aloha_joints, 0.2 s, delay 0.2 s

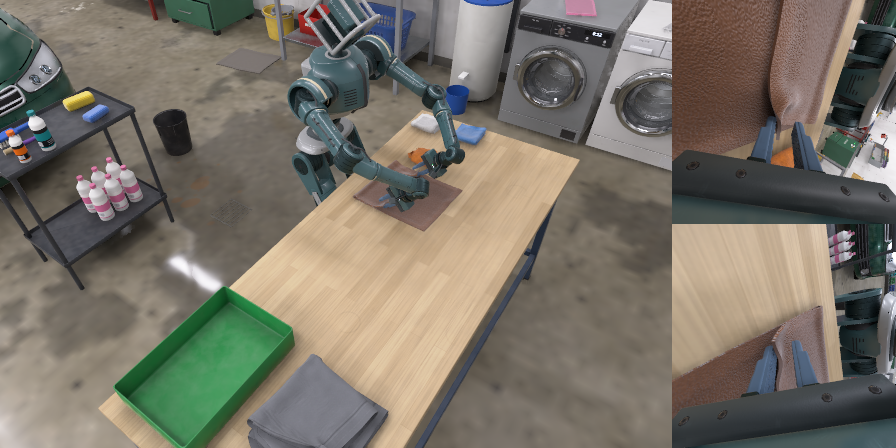R joints 78 27 -113 67 -60 98 -52, 380 -196 32, -73 0 -68, -68 4 73, 22. L joints 68 7 -93 52 111 -105 -46, 390 49 36, -74 -1 -67, -67 5 74, 22. Torso joints 415. Base. Camera 1149 -1467 1350, -45 56 -69, 80 59 -4
[1.185, 0.124, -1.623, 0.900, 1.930, -1.837, -0.808, 0.20, 1.360, 0.477, -1.967, 1.175, -1.044, 1.702, -0.907, 0.20, 0.415, 0.000, 0.000, 0.000]

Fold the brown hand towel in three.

[1.194, 0.116, -1.618, 0.883, 1.927, -1.844, -0.817, 0.25, 1.368, 0.470, -1.959, 1.153, -1.046, 1.710, -0.922, 0.24, 0.415, 0.000, 0.000, 0.000]
